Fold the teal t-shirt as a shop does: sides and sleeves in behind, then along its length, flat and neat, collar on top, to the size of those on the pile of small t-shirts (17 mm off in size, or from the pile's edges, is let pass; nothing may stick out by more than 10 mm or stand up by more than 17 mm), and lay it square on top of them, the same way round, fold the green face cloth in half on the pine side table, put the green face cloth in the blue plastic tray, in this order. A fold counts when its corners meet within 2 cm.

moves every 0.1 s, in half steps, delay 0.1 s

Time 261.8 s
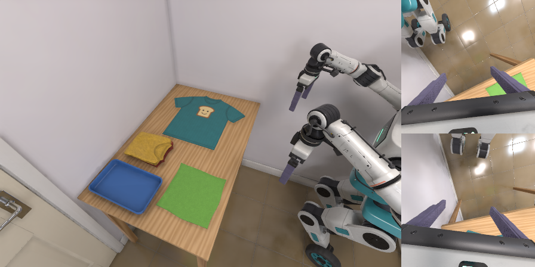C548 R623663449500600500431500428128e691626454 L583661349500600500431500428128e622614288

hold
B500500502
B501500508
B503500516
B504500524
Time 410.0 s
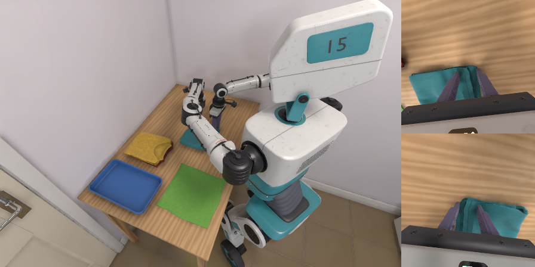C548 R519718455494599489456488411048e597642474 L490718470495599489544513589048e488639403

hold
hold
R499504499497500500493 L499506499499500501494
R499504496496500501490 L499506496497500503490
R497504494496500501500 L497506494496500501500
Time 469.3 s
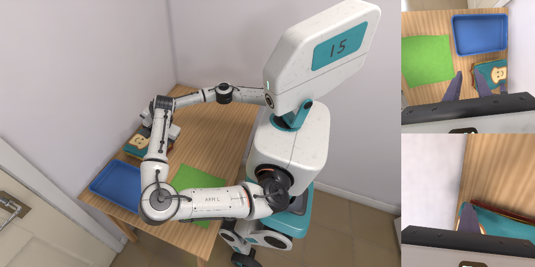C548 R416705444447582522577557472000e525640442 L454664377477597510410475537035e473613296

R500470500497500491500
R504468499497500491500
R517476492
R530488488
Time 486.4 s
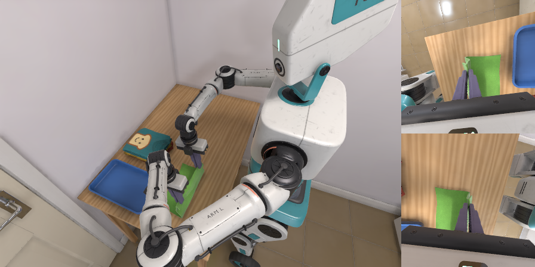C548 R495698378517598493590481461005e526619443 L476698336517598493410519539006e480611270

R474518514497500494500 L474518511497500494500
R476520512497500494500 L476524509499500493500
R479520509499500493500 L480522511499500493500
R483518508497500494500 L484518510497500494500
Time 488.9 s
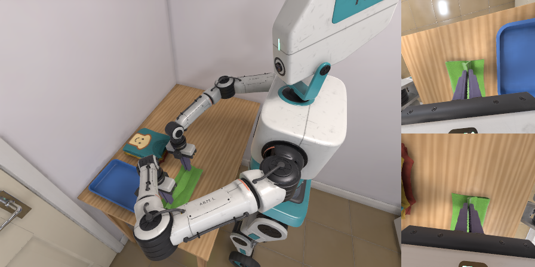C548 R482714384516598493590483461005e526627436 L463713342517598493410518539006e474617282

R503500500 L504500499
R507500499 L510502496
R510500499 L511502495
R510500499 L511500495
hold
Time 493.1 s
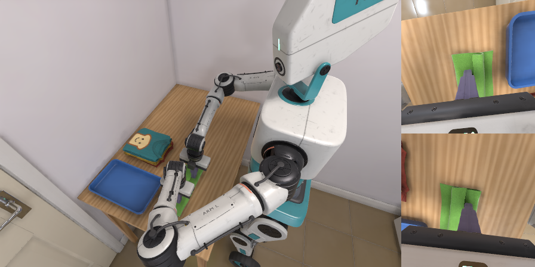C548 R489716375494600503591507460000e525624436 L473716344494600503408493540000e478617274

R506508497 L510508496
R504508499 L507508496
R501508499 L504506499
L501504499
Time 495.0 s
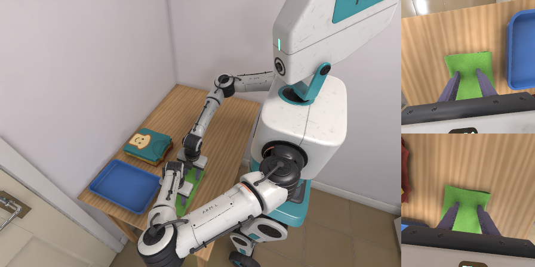C548 R486717377494600503591507460052e525625436 L471717345495600502408494539047e478618275

R489502505500500500509 L490502504499500501509
R489502505 L490502504
R491502505501500501509 L490500504500502500508
R490500504e499492499 L490500504
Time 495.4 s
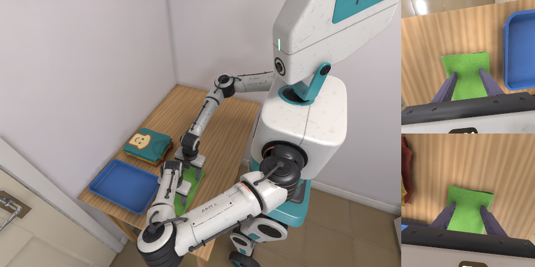C548 R484717377494600503591506460070e525626436 L469717345494600502408494539064e477618276

R490502504501500501503e499490499 L491502503
R489502505e500496500 L490500504
R489502505 L490500504
hold
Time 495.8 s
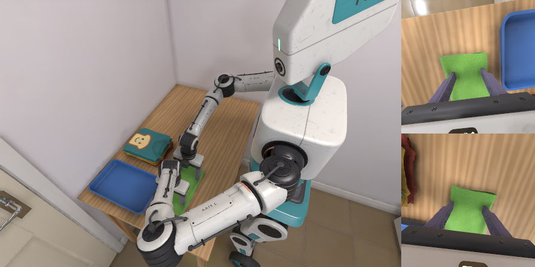C548 R482717378494600503591507460083e525625435 L467717346494600502409494540072e477618277

L499502501501498501505
hold
L500502500500500500500
hold
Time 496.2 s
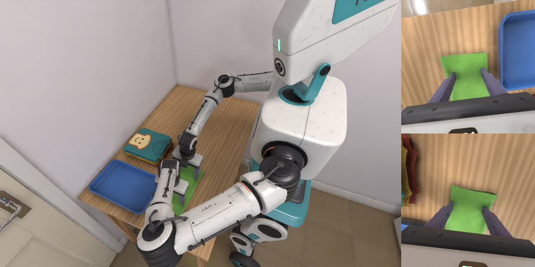C548 R481717379494600503591507460083e525625435 L466717347494600503408493539072e477618277

L499500501500500500505
L499500501500500500505
L500502500500500500505
L499502499501500501505
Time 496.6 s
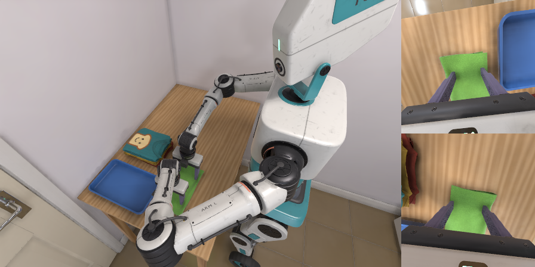C548 R481717379494600503591507460083e525625435 L466717347494600502408494540072e477618277

L500502500501500501497
hold
R499502501
hold
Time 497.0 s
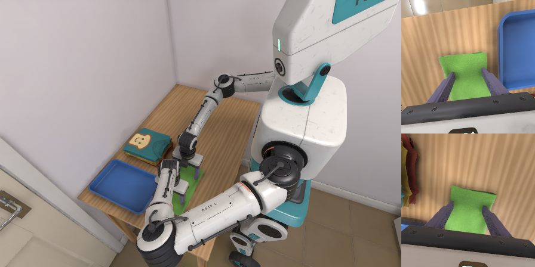C548 R481717379494600503591507460083e525625435 L466717347494600503408493540076e477618277

hold
R499492501 L500492500
R499482501 L500480500
R500474500 L500474500
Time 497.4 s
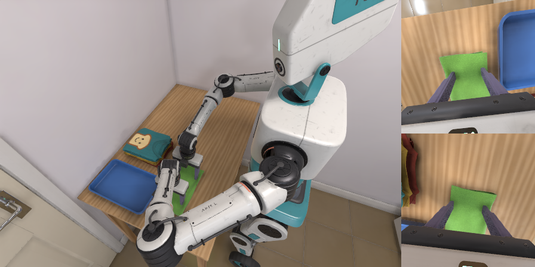C548 R481716379494600503591507460082e525624435 L466716347494600503409493540074e477618277

R500472500500500500488 L500472500499500499491
R498470504499500499500 L497470497
R498472507497500494476 L493472496499500496481
R495472513497500494500 L489472494497500494500
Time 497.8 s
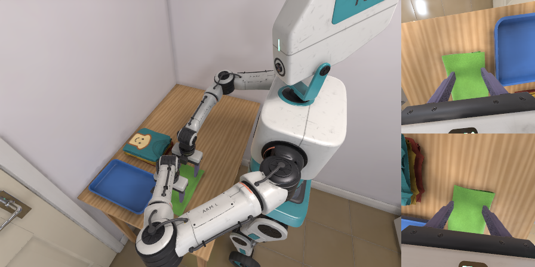C548 R480710379494600503591507460076e525621437 L466710346494600502408494540074e477616275

R493474515497500494488 L483472491497500494472
R493476515497500494500 L483478491497500494500e499484501
R494480511497500494500 L486482494497500494500
R496490507 L492490497
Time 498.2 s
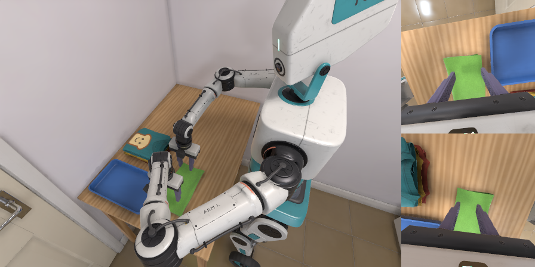C548 R479704382498600501592502460046e525619439 L463704345499600501408498540068e477613274

hold
R500500500 L500500500
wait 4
R500498500 L500498500
Re499500501 Le500508497
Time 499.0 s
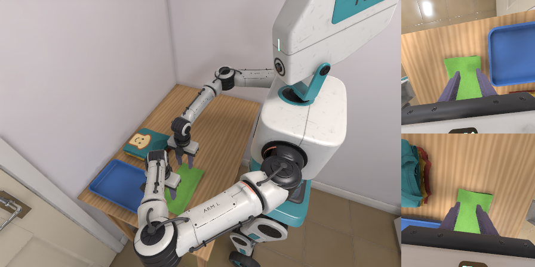C548 R479703383500600500592500460046e525619440 L462703344500600500408500540046e477612275

Re499506501 Le502514496
Re500512503 Le500520494
R500498500e497512503 Le502520496
Re497516503 Le502524496
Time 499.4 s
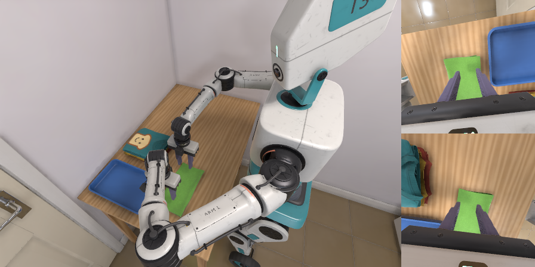C548 R479703383500600500592500460046e525620440 L462703344500600500408500540046e478615274

Re500520503 Le506524494
Re500520503 Le503526494
Re500518500 Le504522496
Re500518500 Le503524497
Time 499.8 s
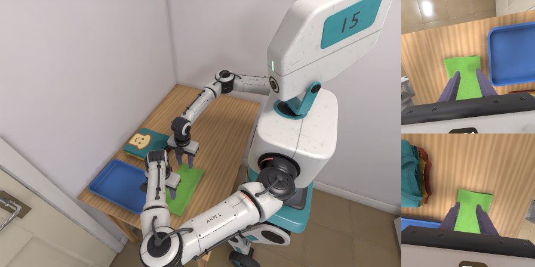C548 R479703383500600500592500460046e525624441 L462703345500600500408500540046e478620273

R500502500e500520500 Le503528497
Re500518500 L500500500e501524499
Re500516500 Le501520499
Re501510499 Le500516500
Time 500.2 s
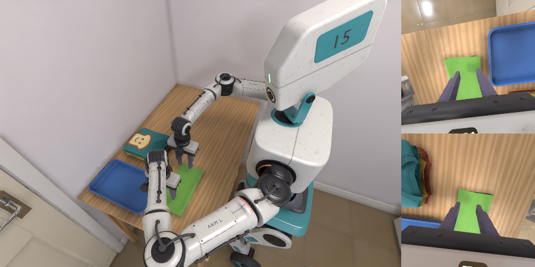C548 R479703383500600500592500460046e525628442 L462703344500600500408500540046e479625272

R500502500 L500502500
R500502500
hold
hold
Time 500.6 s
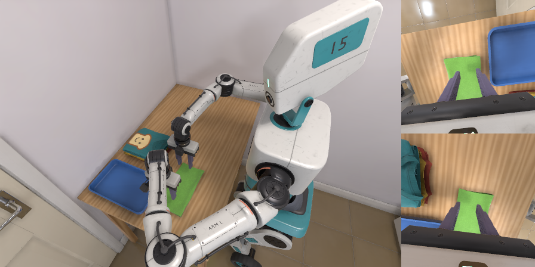C548 R479703383500600500592500460046e525629442 L462703344500600500408500540046e479627272

hold
R500500500
hold
R500504500 L500504500
R500514500 L500514500
R500526500 L500526500
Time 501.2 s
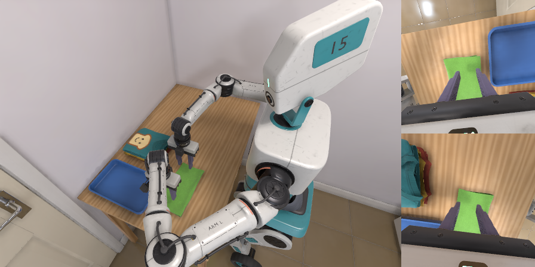C548 R479703383500600500592500460046e525629442 L462703344500600500408500540046e479628272

R500536500 L500536500
R501540499 L500542500
R501544499 L500544500
R501542501 L500542500
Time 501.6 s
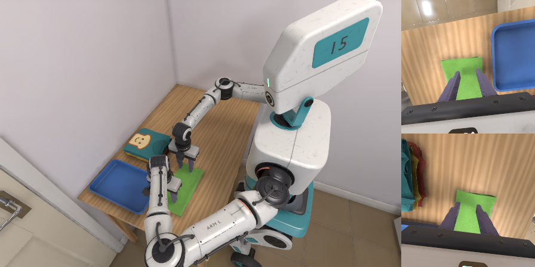C548 R479712383500600500592500460046e525633442 L462712344500600500408500540046e479630272

R501534501 L501536501
R500524500500500500500 L501526499
R501514499
hold
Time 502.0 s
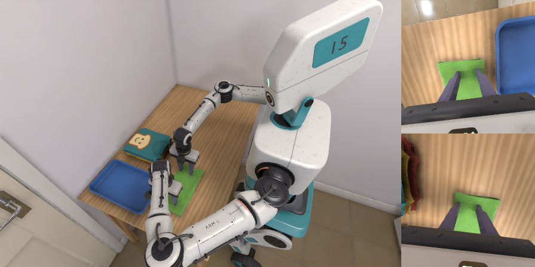C548 R479718383500600500592500460046e525637441 L462718344500600500408500540046e478633273

hold
R501504499500500497493 L501506499499500499494
R504504499500500497490 L504506499499500499490
R504506499500500500500
R504504499 L506506497501500499490
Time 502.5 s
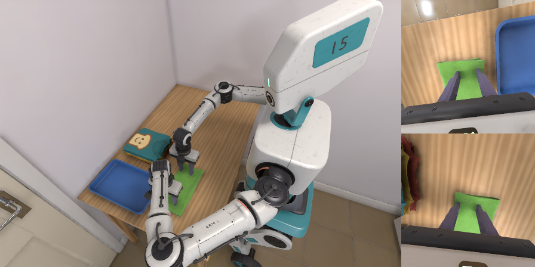C548 R479718383501600500592500460046e525638441 L462718344500600500408500540046e478633273

R504504499500500500492 L506506497501500499493
R504504499500500500490 L506506497499500499490
R504504499500500500496 L504506496
R504506499500500497492 L504506496499500499493
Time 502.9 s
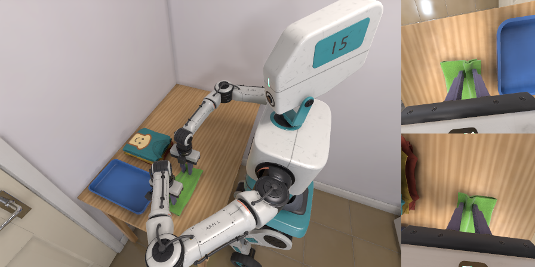C548 R480718383500600500592501460027e525637441 L463718344500600500408500540026e478633273

R506504500 L506506497
R506504500500500500495 L506506497500500500494
L507506496
R504504499501500499494 L507506496500500497495
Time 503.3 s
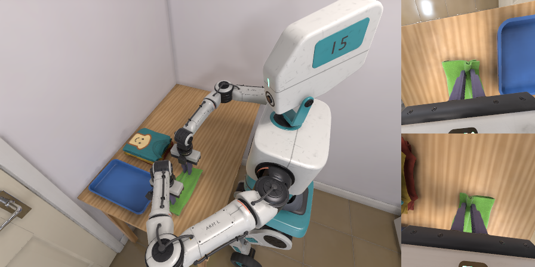C548 R481718382500600500592500460016e525638442 L464718344499600500408499540015e478633272

R506504500
R506504500499500499494 L507506496499500499494
R506504500499500499494
R506504500501500499495 L507506496499500499495
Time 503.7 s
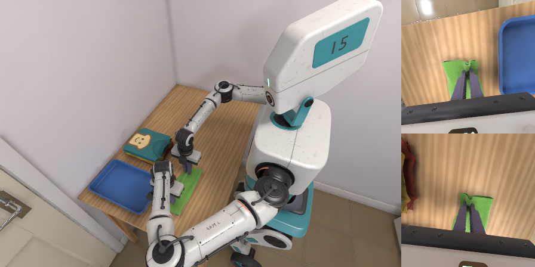C548 R481718382500600500592500460010e525637442 L464718344500600500408499540010e479633272

R507504499501500499495 L506506494499500499495
R507504499501500499495 L506506494
hold
L504506496
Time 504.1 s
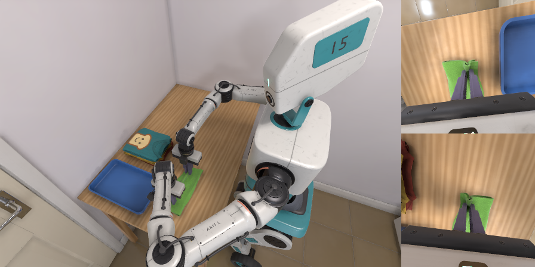C548 R482718382500600500591500460009e525637442 L465718344499600500408499540009e479633272

hold
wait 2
R503496500500498500500 L504496496
R503486500499498501500 L504486496
R503474500499500501500 L503476497
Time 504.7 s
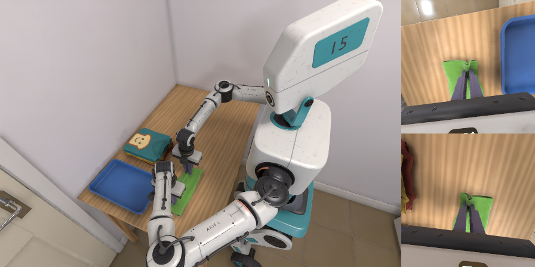C548 R482717382500600500592501460009e525637442 L466717343500600500408500540009e479633271

R503468500499500501500 L501470499
R501466499500500503500 L500466497
R501462499498500504500 L500462497
R500458497497504506500 L496456498501502501500
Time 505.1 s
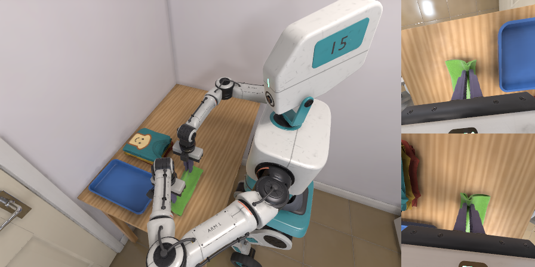C548 R483711382498600499592502460009e526634444 L466711343500600500408500540009e480631270

R500452497494506508500e507468516 L493452498500506503500
R500448494496506510500 L489448497501508504500
R499446493496508510500 L487446495501508504500e507478493
R497450491494508511500 L486452497501508504500
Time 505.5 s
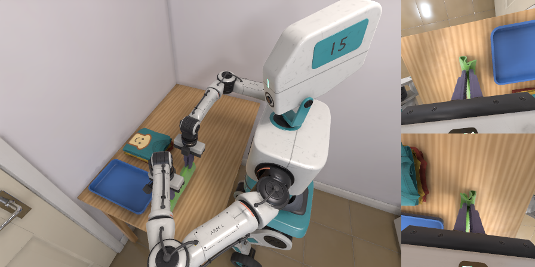C548 R483701381491600496590506457009e527628447 L465701343498600501410498543009e481629268

R497460494496506510500 L487460498501506504500
R499478496497504506500 L493478498500504503500
R500494500
hold
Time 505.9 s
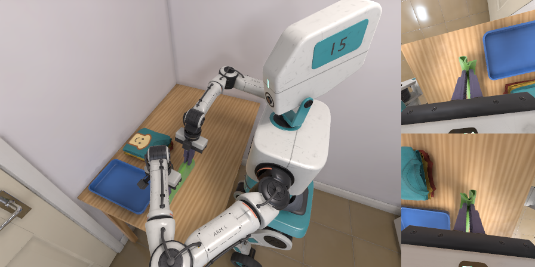C548 R482692379485599493587510452008e529624449 L462692342496600502412495547008e482625267

R500500500
R500500500 L500500500
hold
hold
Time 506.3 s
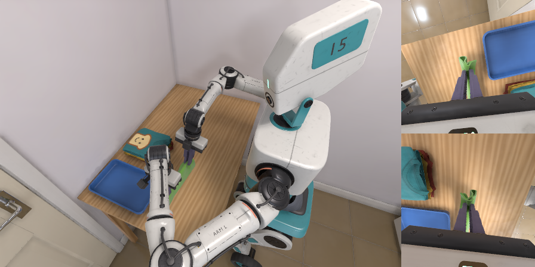C548 R482692379485599493587510452008e529624450 L462692342496600502412495547008e482625268

hold
hold
hold
hold
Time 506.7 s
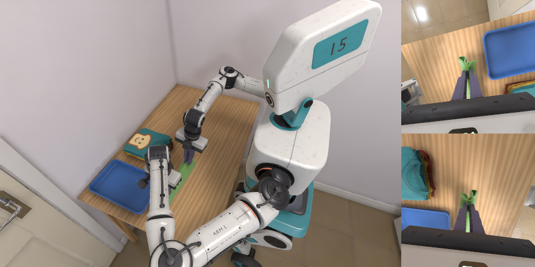C548 R482692379485599493587510452008e529624450 L462692342496600502412495547008e482625268

hold
hold
hold
hold
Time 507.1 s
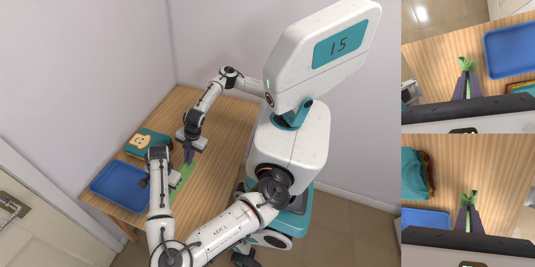C548 R482692379485599493587510452008e529624450 L462692342496600502412495547008e482625268

R493494496494510506500 L482494501500510503500
R485488490488520511500 L463488502500522506500
R478484488487524512500 L452484505500526508500
R478484485487524512500 L446482504500526508500
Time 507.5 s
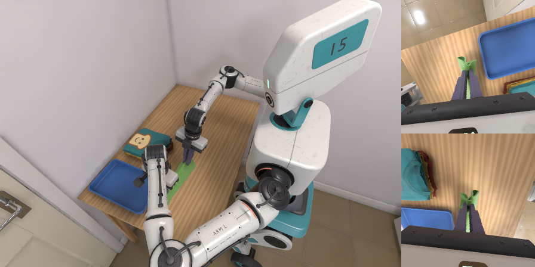C548 R481691378480598490583511445008e529624451 L459691342494600502416494554008e482625268

R473482484487526512500 L442482506500524508500
R471482484488526511500 L439484509500524508500
R469486482487524510500 L440488510501526510500
R469490482486524511500 L440492510501526510500e493492515
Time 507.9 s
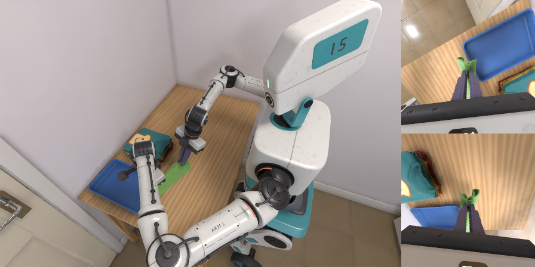C548 R475687375470594486570512430008e530624451 L446687344490599504428490569008e480625271

R471496481483526511500 L440496513498526510500
R472498482480526508500e499504499 L443498513497526511500
R471500481479524507500e497508497 L443500516495528513500
R468500478479524507500 L443500516495528513500
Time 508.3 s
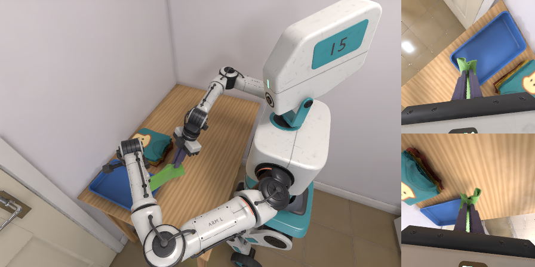C548 R468686371460590481555507417008e529625451 L434686347485599506444486582008e478623276

R465502478479526507500 L443502516494528511500
R465502478477526505500 L442502517495528513500
R464502477477526505500 L443502518497528511500
R462504478479526507500 L444502517497528511500
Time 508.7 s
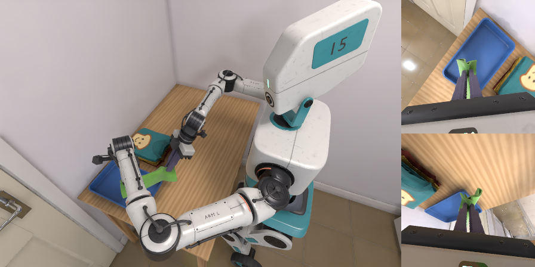C548 R461686367453585476541497409008e528629449 L423686350480598506462486591008e475624282

R464504477479524507500 L447502517495528513500
R462504478479524504500 L449502519495528513500
R461504476477524502500 L449504519494528511500
R460506472477522502500 L450506520493528513500e491496534
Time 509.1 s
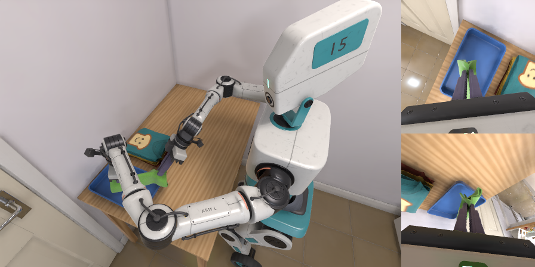C548 R451686361444578472521482404008e526634445 L410687355474596508486488598007e472625288

R457508472477520499500 L451508522491528514500
R457508472477520499500 L451508522493526513500
R457510472476520501500e494522470 L454512522491526511500
R458512474476522501500 L457512522491528511500
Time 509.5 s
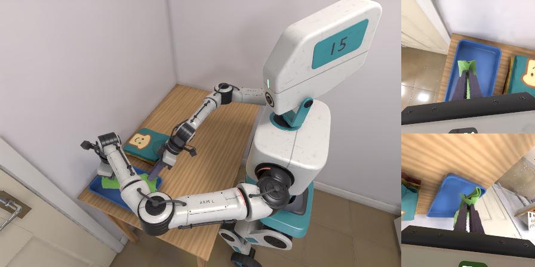C548 R441688356439573470506466406008e525640439 L400688359469595509507493600007e470625296

R464514477477522499500 L463512519491528514500
R468514478477520499500 L471514516493526513500
R475516482483514500500 L477518514494520508500
R479520487489508500500 L481522512496512507500
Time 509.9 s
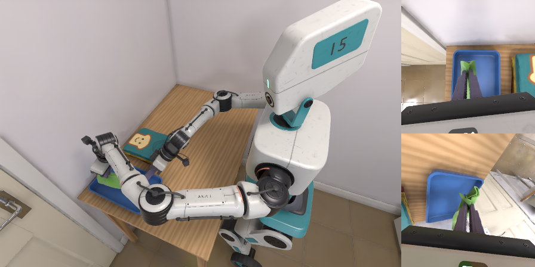C548 R433691352434569469493453412007e524645432 L393691363464593509525501597007e469627303

R485524487489506500500 L486526511497510506500
R489526488490506501500 L487528510498510504500
R490524490492506500500 L488524508498510504500
R492520491492504500500 L493520507497508503500
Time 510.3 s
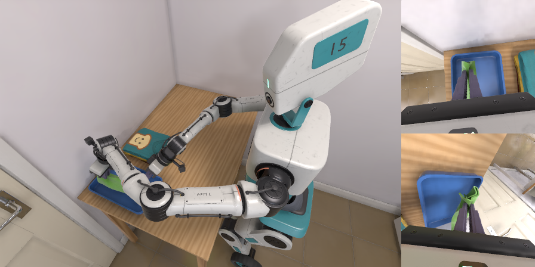C548 R428696350432565468486445418007e524650428 L389696365462592510535505593007e469630306

R496512493493502498500
L498504504500502503500
hold
hold
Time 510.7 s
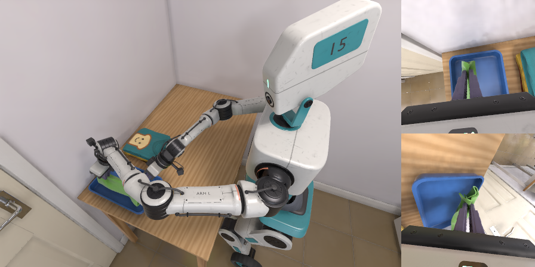C548 R426699350431565467484442420007e524652427 L388699366461592509539507592007e468632307

R509512497500500497500 L504510504
R511522497 L507520504503502500500
R514528497502500496500 L510528504
R514528500502500496500 L510528507503500500500
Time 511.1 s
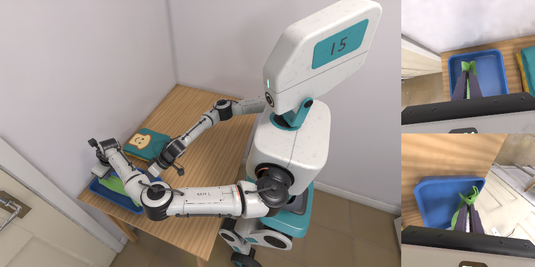C548 R427701350432565467483442420007e524653427 L389701366461591510539507592007e468633307

R513524507503500494500 L510526513503500500500
R512520513503500492500e498494504 L509522519
R514516517504500490500 L509518524503500497500
R514514520506500492500 L509516527
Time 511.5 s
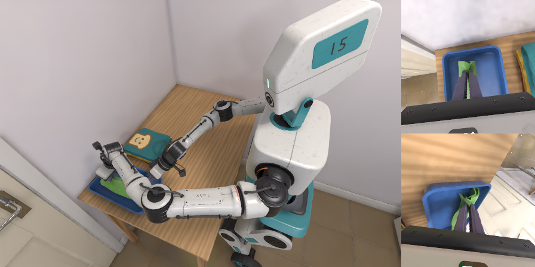C548 R429706351434568469481445419007e525654427 L391706368461591511539506592007e468635307

R514514517506500492500 L509516524504502499500
R511514512506500492500 L508516517504502499500
R507514502504500493500 L504518507
R504516496 L500520503501500499500
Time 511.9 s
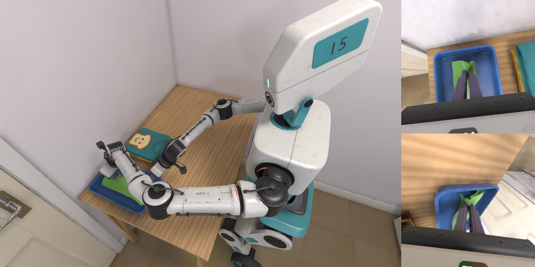C548 R431709356438573473477450417007e525653429 L393710372463592513540503592007e468637310

R503518494502500496500 L499520501503500497500
R502516493 L499516501503500497500
L500510500
hold
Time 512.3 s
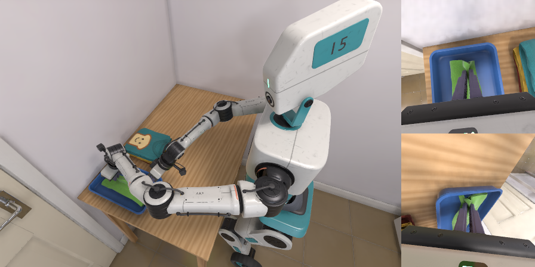C548 R431712356439575474476451416007e525654426 L393714373465593514540502592007e469639311

R504502496
hold
R504502496501498499514 L500506500500500500509
R504500496501498499509
R504498499499500499515 L501506501501500499515
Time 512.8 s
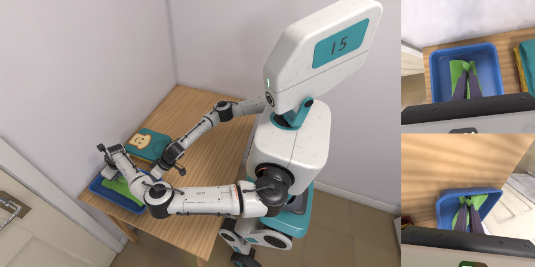C548 R431713356440575474476451416007e525654426 L393714373465593513540502592007e469639311

R504498499499500499500 L501504504
R503498503501500499508 L503500506500500500507
R501496504 L504500504
R501496504500500500507 L503500503500500500506
